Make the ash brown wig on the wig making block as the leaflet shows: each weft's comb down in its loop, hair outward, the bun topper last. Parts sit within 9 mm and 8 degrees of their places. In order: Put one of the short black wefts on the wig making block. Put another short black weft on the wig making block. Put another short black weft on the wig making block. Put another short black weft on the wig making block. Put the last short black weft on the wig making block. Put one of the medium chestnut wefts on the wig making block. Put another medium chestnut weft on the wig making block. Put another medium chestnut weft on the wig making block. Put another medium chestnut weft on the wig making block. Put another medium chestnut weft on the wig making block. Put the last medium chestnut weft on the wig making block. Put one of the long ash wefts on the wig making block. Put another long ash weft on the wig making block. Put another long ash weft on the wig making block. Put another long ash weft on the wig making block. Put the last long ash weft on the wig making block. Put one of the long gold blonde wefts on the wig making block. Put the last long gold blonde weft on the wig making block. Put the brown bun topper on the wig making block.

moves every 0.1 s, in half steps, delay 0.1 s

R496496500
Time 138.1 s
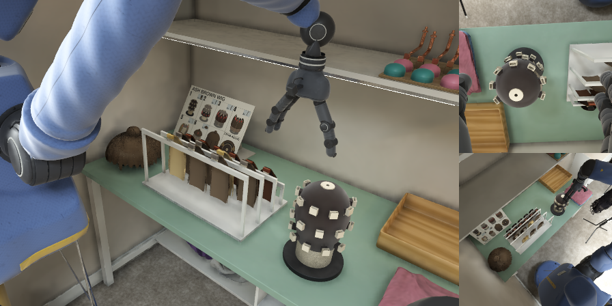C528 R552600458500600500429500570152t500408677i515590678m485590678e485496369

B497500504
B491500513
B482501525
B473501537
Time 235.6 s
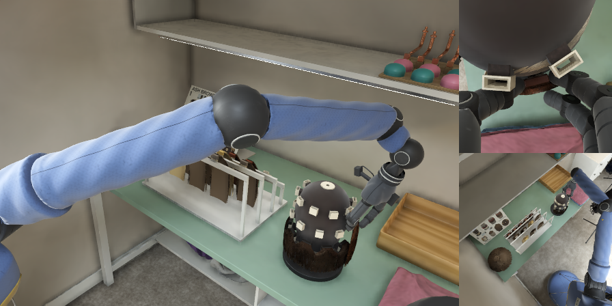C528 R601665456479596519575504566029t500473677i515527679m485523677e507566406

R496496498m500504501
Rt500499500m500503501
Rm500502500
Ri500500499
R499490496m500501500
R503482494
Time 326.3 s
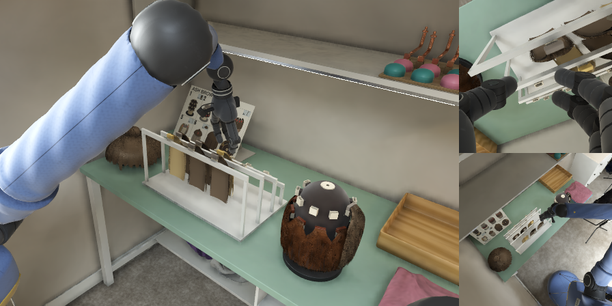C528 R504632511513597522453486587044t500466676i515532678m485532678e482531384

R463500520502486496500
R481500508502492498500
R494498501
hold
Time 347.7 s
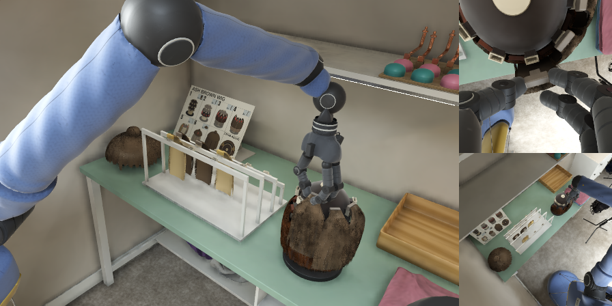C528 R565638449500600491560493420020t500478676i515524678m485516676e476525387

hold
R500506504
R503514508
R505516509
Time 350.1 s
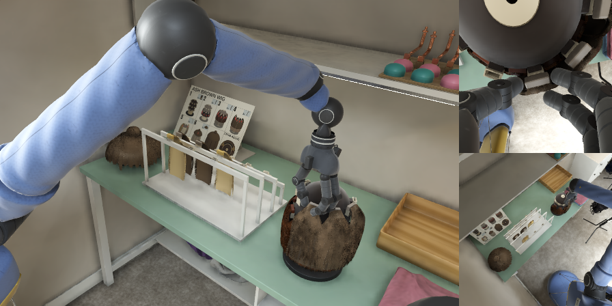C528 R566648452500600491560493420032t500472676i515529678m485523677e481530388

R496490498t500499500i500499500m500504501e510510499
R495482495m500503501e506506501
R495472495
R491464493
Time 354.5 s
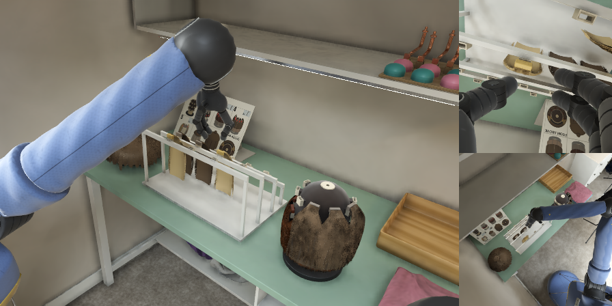C528 R492641546511598518415500553044t500466676i515532678m485532678e490541422

R452504548513546506500
R456504543513542506500
R463506536513534506500
R470506529511526505500
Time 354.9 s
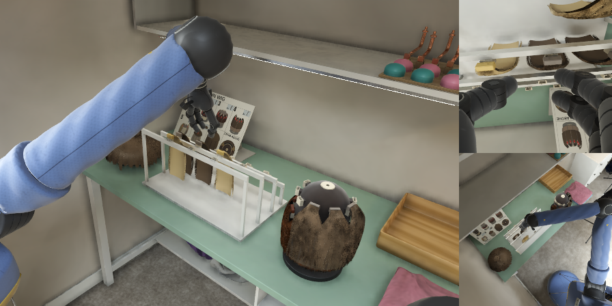C528 R483642556513596523436491576044t500466676i515532678m485532678e489541429

R477504519507520505500
R486500512504512502500
hold
R496496498502502500500
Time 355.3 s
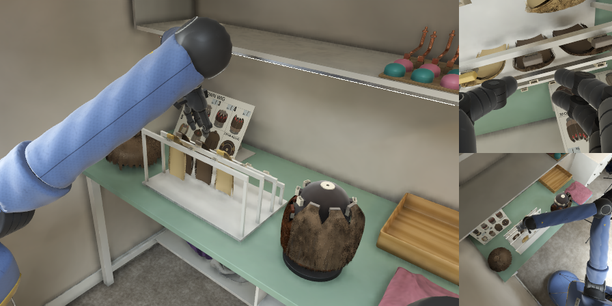C528 R480644560514596524444487582044t500466676i515532678m485532678e489542432

hold
hold
R498512500t500501500i500499500m500499500
R498528500t500504499i500497499m500497499
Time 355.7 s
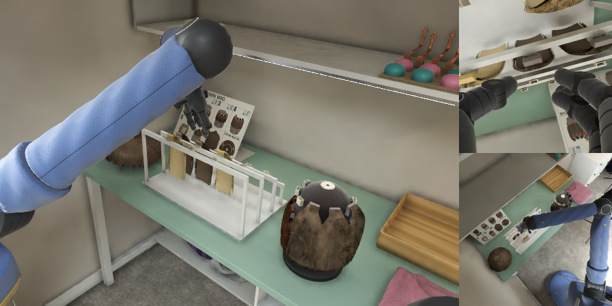C528 R480645559514596525445487582044t500466676i515532678m485532678e489543432

R498536498t500501500i500499500m500499500
R498536498t500503499i500497499m500497499
R496530498t500501500i500498500m500498500
R496524498i500499500m500499500
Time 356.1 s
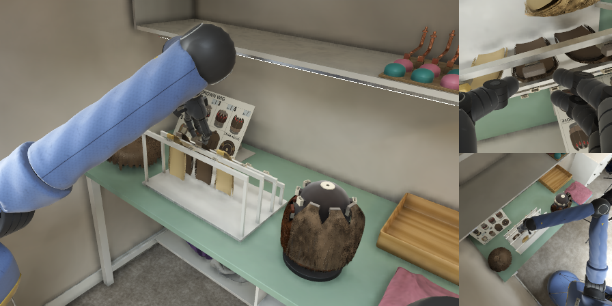C528 R480653559514596525445487582038t500469676i515530677m485530677e491546434

R498518498t500504500i500497500m500497500
R498512498t500500501i500500501m500500501
R498504498t500503500i500498500m500497500
Rt500498500i500501500m500501500
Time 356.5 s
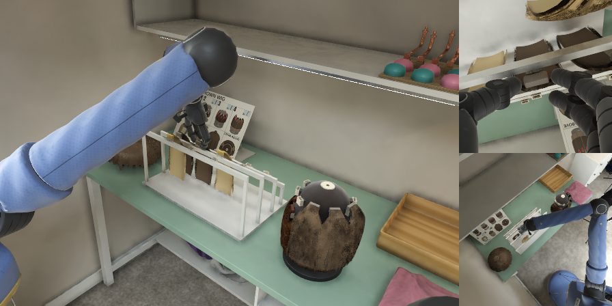C528 R480656559514596525445487582034t500472676i515528678m485528678e492547434

Rt500503501i500496500m500496500
Rt500503500i500496500m500495500
Rm500496500
Rt500505500i500495500m500495500
Ri500495500m500495500
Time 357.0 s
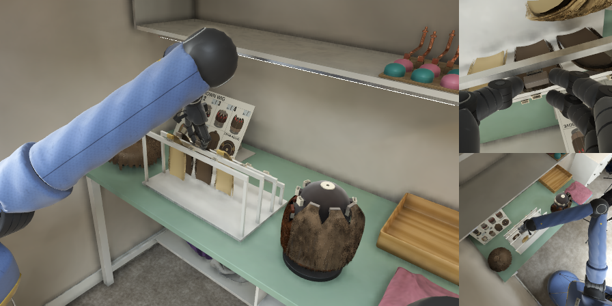C528 R480656559514596525445487582028t500474676i515525678m485524678e492547434

Rt500504500
Rt500501499i500499499m500500499
Rt500504498i500497498m500499499
Rt500506497i500494497m500497498
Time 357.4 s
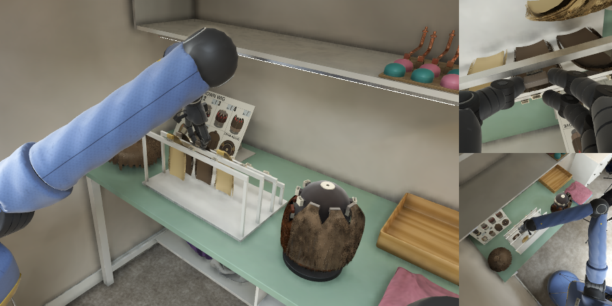C528 R480656559514596525445487582024t500476677i515524678m485520677e492547434

Ri500494498m500497499
Rt500506498i500493498m500497499
hold
hold
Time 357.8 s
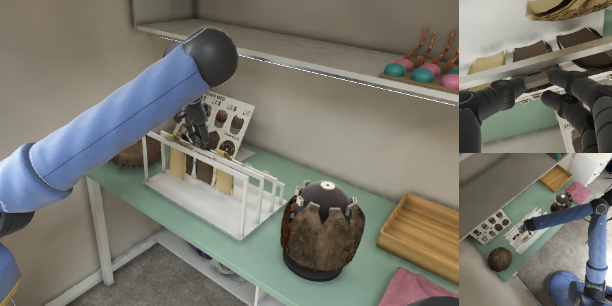C528 R480656559514596525445487582020t500478675i515524678m485517676e492547434

R498486500t500505499
R498474500
R496458498
R498446498500498500500
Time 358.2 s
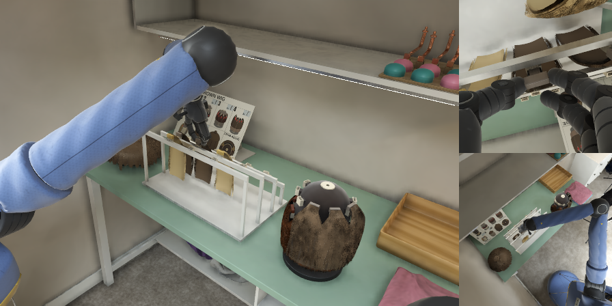C528 R480652559513596525445486582020t500478676i515524678m485517676e491545433

R504428497500492498500
R509414493500484496500
R517398490501474494500
R528388485499466490500
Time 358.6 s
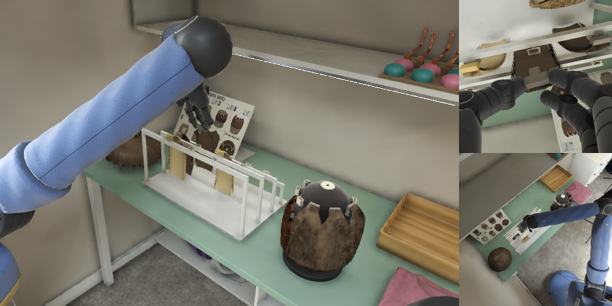C528 R483634559513595527435487575020t500478676i515524678m485517676e488539427

R539386475500458486500
R550388468498454482500
R564404457496452479500
R571422450495452477500
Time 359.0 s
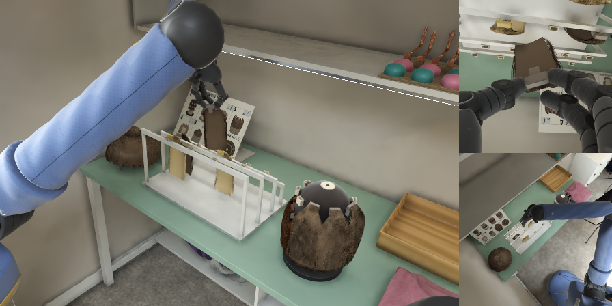C528 R494611552514594531413497548020t500478676i515524678m485517676e484532415

R568442440491452477500
R561458431489454476500
R556472420486454480500
R553484414484454482500
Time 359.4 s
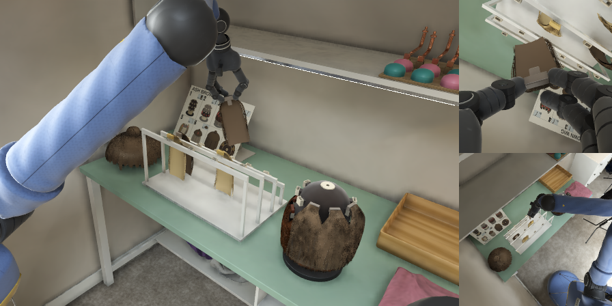C528 R508602537518594530402514514020t500478676i515524678m485517676e481529401

R549492409482454484500e498500449
R545498409480454485500
R544506407479454487500
R540510406481454490500
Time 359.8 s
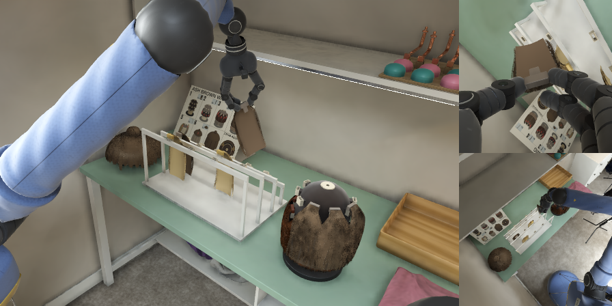C528 R519602518518595525406524477020t500478676i515524678m485517676e480528388

R536520406483454492500
R534528407483452494500
R527540409482450498500
R521546412482450502500
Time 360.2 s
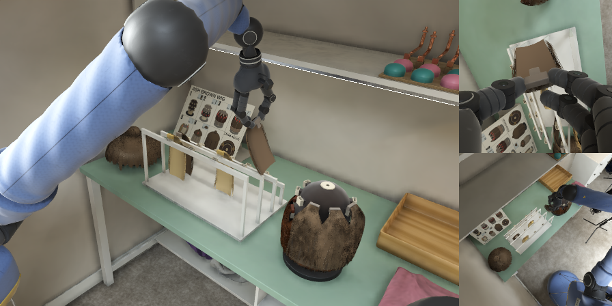C528 R527609497514597519422523442020t500478676i515524678m485517676e479530376

R514554415483450504500
R510562417483448506500
R510564419485446508500
R514560423485448510500
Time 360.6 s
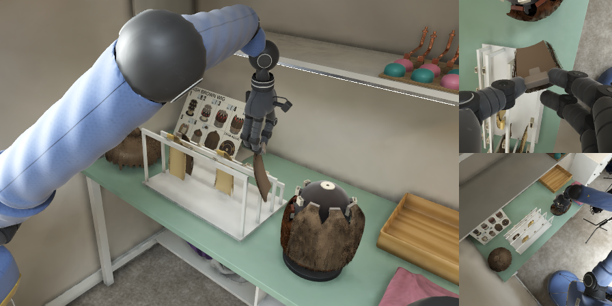C528 R530623479503599511451512414020t500478676i515524678m485517676e479533368

R523554426483450508500
R533546429483450506500
R538534436483454506500
R541524449485462504500
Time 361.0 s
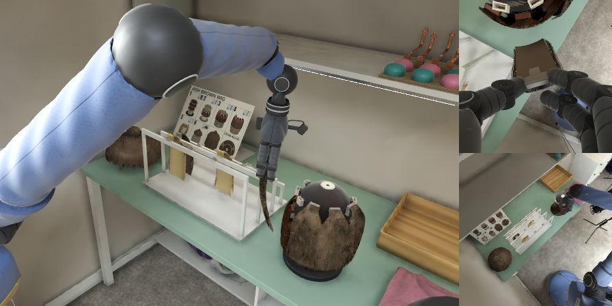C528 R537634464495600499485499401020t500478676i515524678m485517676e477529373

R546516469490474503500
R550512490494486501500
R554510505496494500500
R551508512
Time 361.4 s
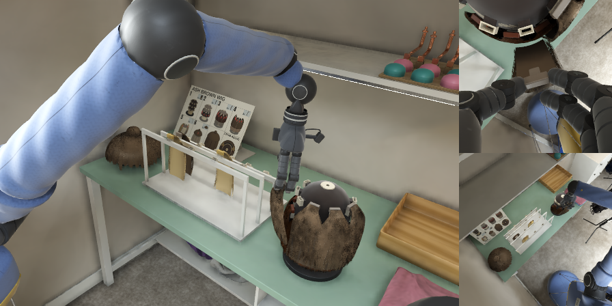C528 R548637461494600493498493400020t500478676i515524678m485517676e479528384

R541504511
R529500508
R514498502
hold
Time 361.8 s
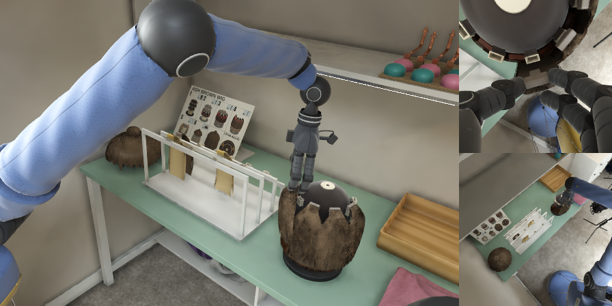C528 R556638463494600493498493400020t500478676i515524678m485517676e481529391

hold
R496496500500500498500
hold
R498498500
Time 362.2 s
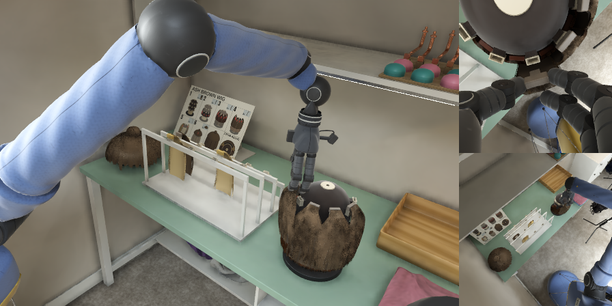C528 R555638463494600493498493400020t500478676i515524678m485517676e481529390

R504504500
R508512501
R508514501502500498500
R504512500
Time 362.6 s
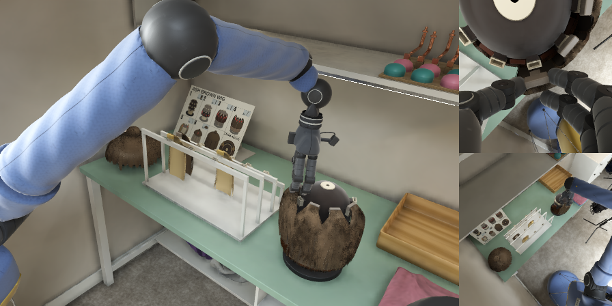C528 R557641464495600493498493400020t500478676i515524678m485517676e483531391

R500508498
R498510500
R498510500
R498510498
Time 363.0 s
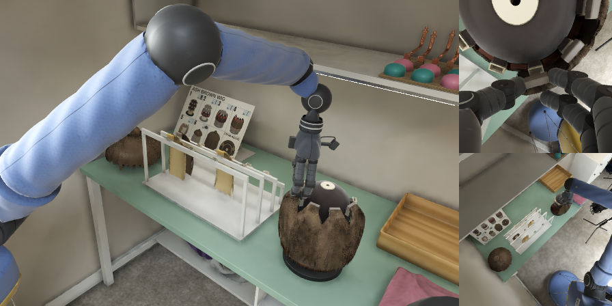C528 R558644464495600494498494400020t500478676i515524678m485517676e484532390

R498510498
R498512498
R498512500
R498510500
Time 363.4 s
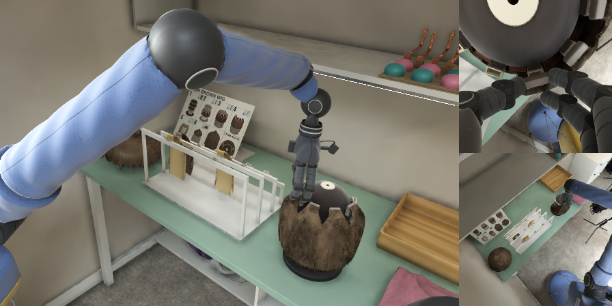C528 R558647464495600494498494400020t500478676i515524678m485517676e485534390

hold
hold
hold
R498498500500500500500t500503499i500496499
Rt500501500i500499500
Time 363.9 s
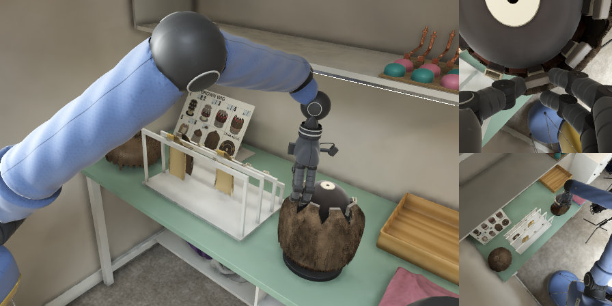C528 R558648464495600494498493400020t500478676i515524678m485517676e486534390

Rt500498500i500501500m500502500
R496496498t500497500i500502500m500503500
Rt500495500i500503500m500505500
Ri500503500
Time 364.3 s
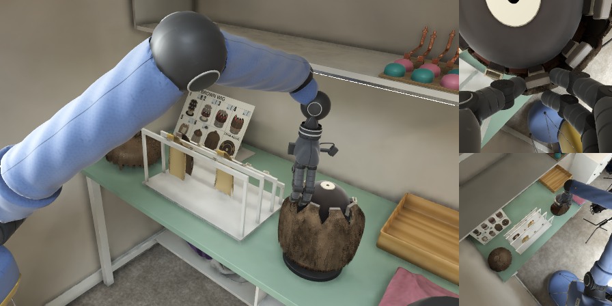C528 R558648464495600494498493400025t500475676i515527678m485520676e486534390

Rt500497500m500504500
Rt500498500i500500499m500505501
R498492498t500498501i500499500m500505502
R496482498
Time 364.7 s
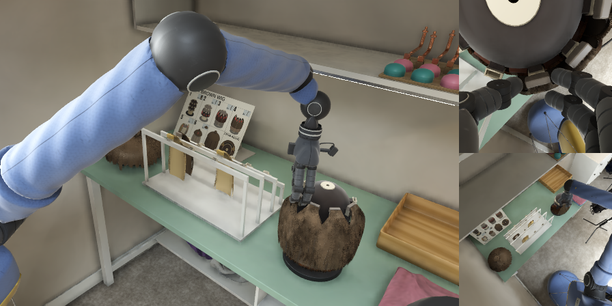C528 R558648464495600494498494400032t500472676i515528678m485525677e485534390

R492472499m500503501
R488464499t500499500
R484462496
R485464494
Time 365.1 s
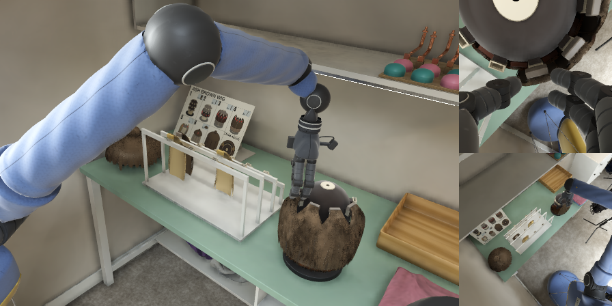C528 R556641464495600494498494400035t500471677i515528678m485528678e482531389

R489472495
hold
R496496500
hold
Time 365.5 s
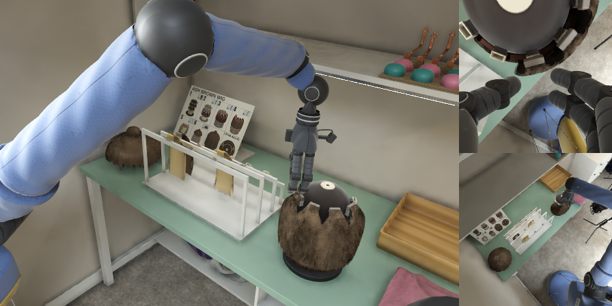C528 R555638464495600494498494400035t500470677i515528678m485528678e481529389

hold
R486494512500510498500t500496500i500505500m500505500
R472496531500520498500
R460498547500526496500t500496500
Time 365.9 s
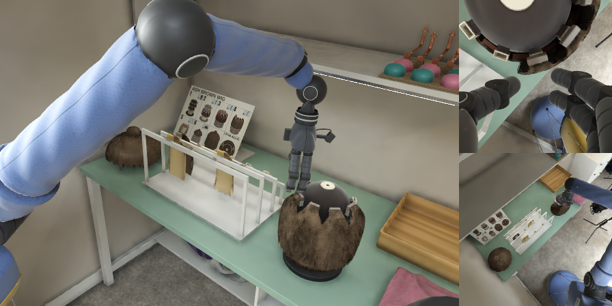C528 R552638467495600494491494401041t500468677i515531678m485531678e481529389

R453498557500532496500
R443496570502542496500e512510520
R436498579503548494500e505502529
R431496584503550494500e510508530
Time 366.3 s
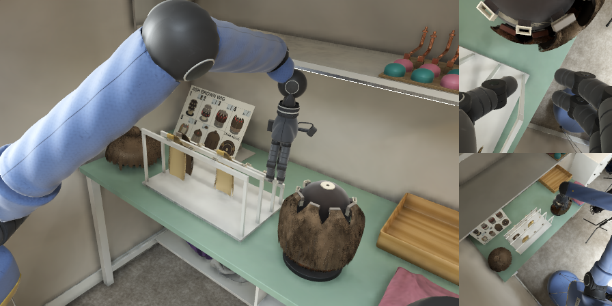C528 R541638482498600496461495408044t500466677i515532678m485533678e482530393

R431496582504550497500e521520527
R436498579506548497500
R439500573506546497500
R439498573504546497500
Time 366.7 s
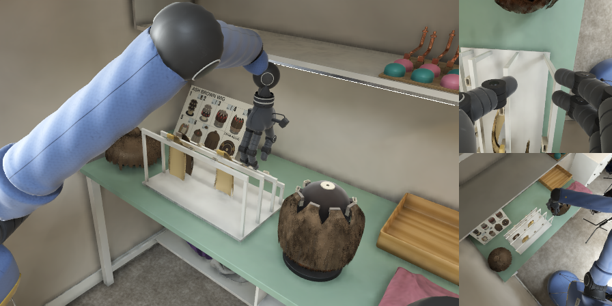C528 R527639500500600499431499428044t500466677i515532678m485533678e485533398

R437496573504544499500
R439498571506544499500
R439498569508546497500
R439498569508546497500
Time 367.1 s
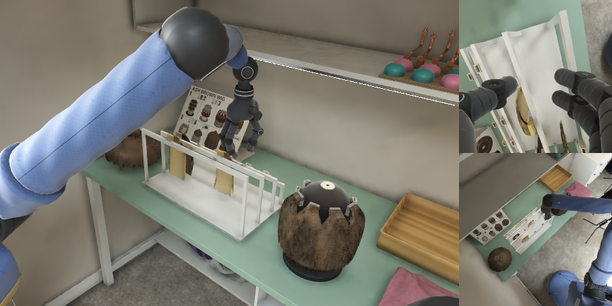C528 R514639516503600502410503456044t500466677i515532678m485533678e487535407

R437498569508546499500
R437498571508546499500
R437498569508546499500
R435498569510546499500
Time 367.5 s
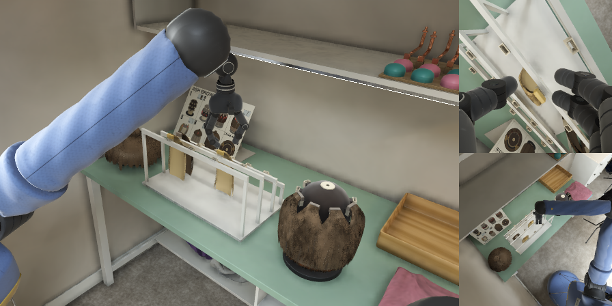C528 R501639532505600505401506490044t500466677i515532678m485533678e487536418

R435500567510546501500
R435500567512546501500
R435500567512546501500
R435500567512546501500
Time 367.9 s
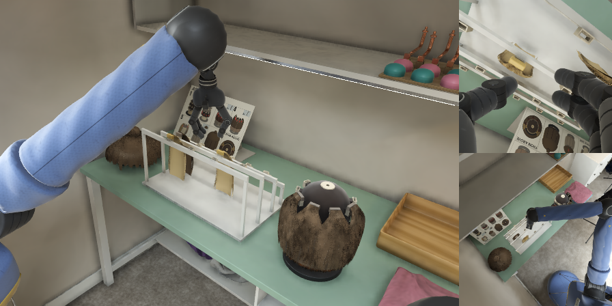C528 R487640547508599510403505525044t500466677i515532678m485533678e485536429

R433500566514546502500
R432502564516546504500e502522549
R432502564518548504500e504526551
R436504563518548504500e498520550
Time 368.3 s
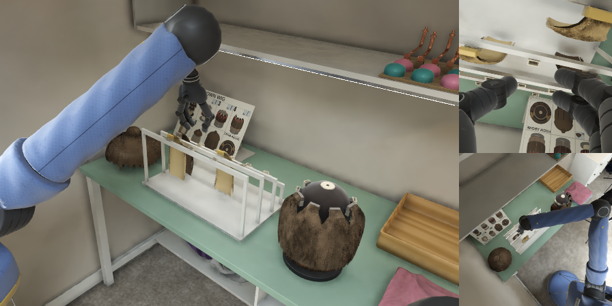C528 R473641562511598516418500558044t500466677i515532678m485533678e483538441

R439504557515542506500
R446506548515536506500
R457506539513530506500
R468504528510522503500
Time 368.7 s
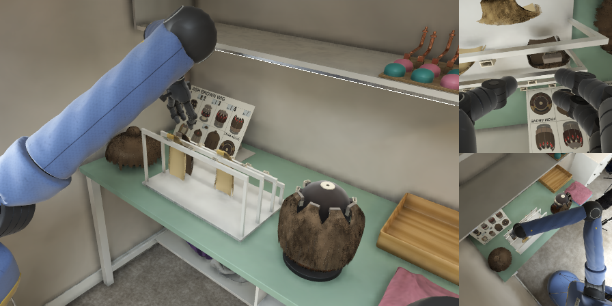C528 R462643574513597522438490578044t500466677i515532678m485533678e480539450

R475502519508516503500
R485502508
hold
R498496498502500500500
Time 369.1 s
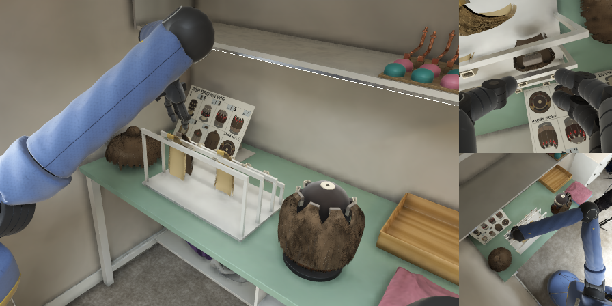C528 R459644577514596524444487582044t500466677i515532678m485533678e479540453

hold
hold
R496512498t500504500i500497500m500496500
R496526498t500503500i500498500m500498500
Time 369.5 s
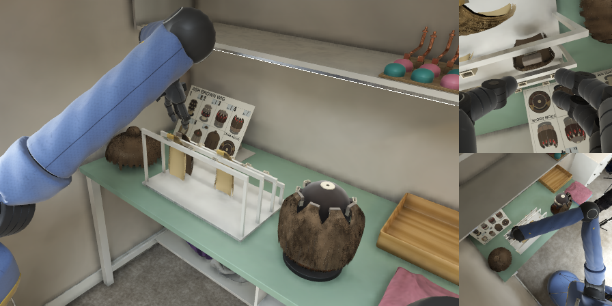C528 R459645577514596525445486582043t500466677i515532678m485532678e480540453

R496534498t500503500i500497500m500497500
R496536498t500503500
R496532498t500505498i500496499m500496499
R499524496t500500499i500499500m500499500
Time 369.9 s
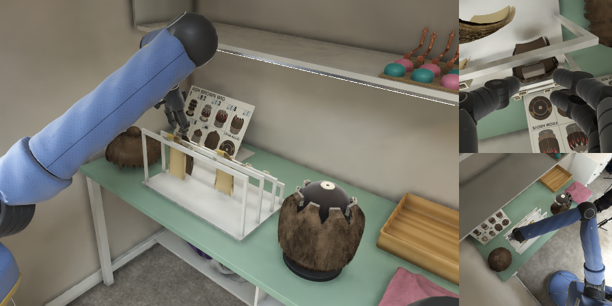C528 R458653577514596525444487582036t500471676i515529678m485529678e481543455

R499516496t500499500
R498512498
hold
hold
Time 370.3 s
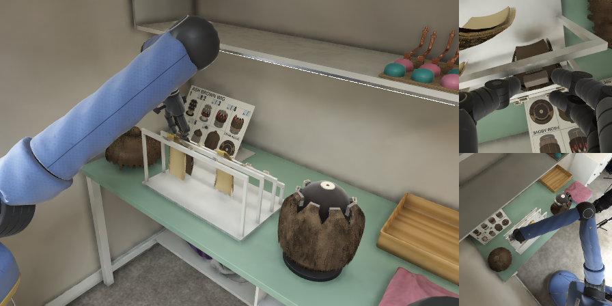C528 R459656577514596525444487582036t500470676i515529678m485529678e482545455

Rt500503500i500496500m500496500
Rt500504500i500495500
Rt500504500m500495500
Rt500504500i500495500m500496500
Rt500504500i500495500m500496500
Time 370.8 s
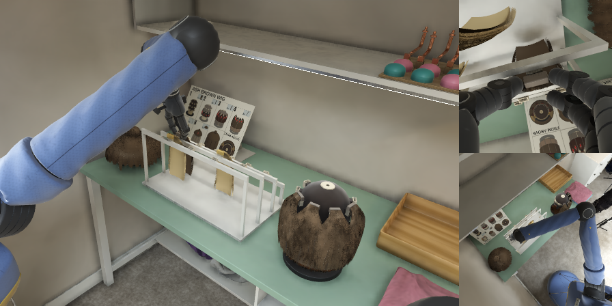C528 R459656577513596525444487582028t500474676i515524678m485524678e482545455

Rt500504500m500496500
Rt500501500i500499500m500499500
Rt500503498i500497498m500498499
Rt500506498i500494498m500497499
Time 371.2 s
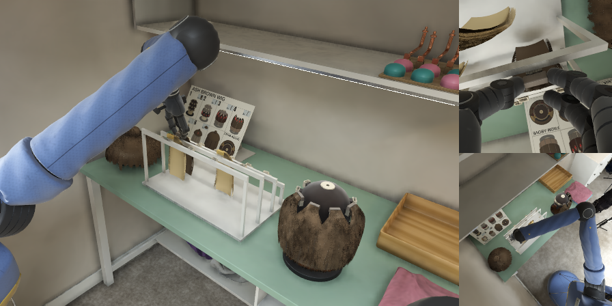C528 R459656577513596525444486582024t500476677i515523679m485521678e482545455

hold
Rt500506498i500493498m500497499
Rt500506498i500492498m500497499
hold
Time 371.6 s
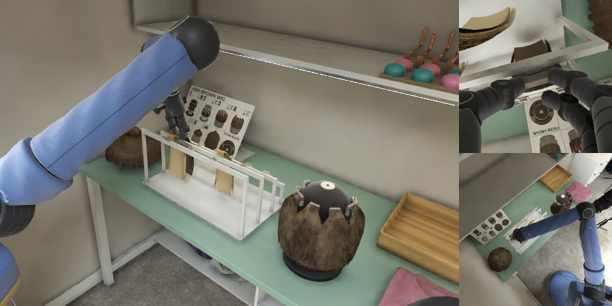C528 R459656577513596525445486582021t500477676i515523678m485518677e482545455

hold
R498488498
R498476498
R496460498
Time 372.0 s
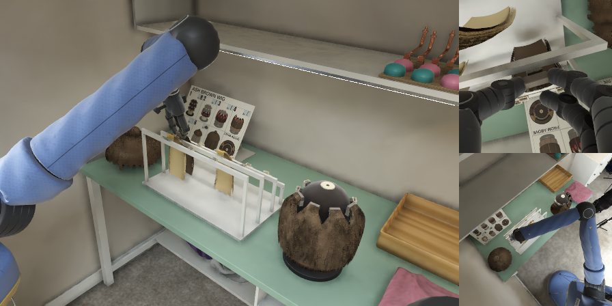C528 R459654577513596525444486582020t500477676i515523678m485516676e482544455

R498448498500498500500
R513436492498494498500
R528428483496490498500e499484476
R544418473495486495500e502482464
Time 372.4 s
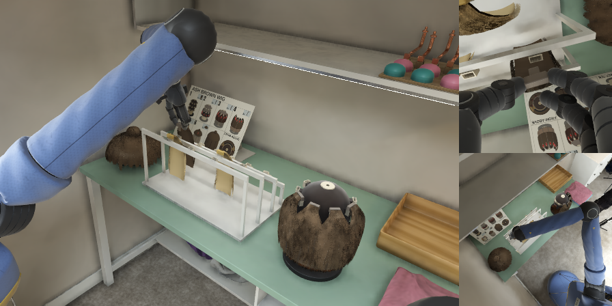C528 R462642575513596525441488580020t500477676i515523678m485516676e480539450

R557414463493480493500
R572412456493474491500
R582416454491468491500
R594430453491464489500
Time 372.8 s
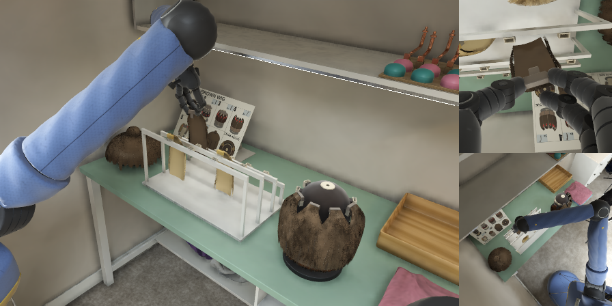C528 R477624566513597523426495567020t500477676i515523678m485516676e481534438

R602446456494462487500
R608464457494462485500
R606476459492462485500
R602486456492460485500
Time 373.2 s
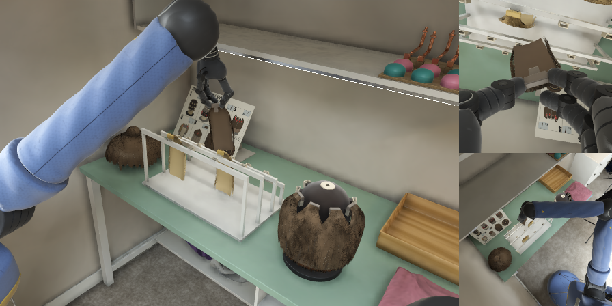C528 R500616557515596522410505543020t500477676i515523678m485516676e482532427

R597492451492460487500e516512470
R592498439487460488500e516512472
R587500430485460488500e510506471
R578500423485460490500e502496470
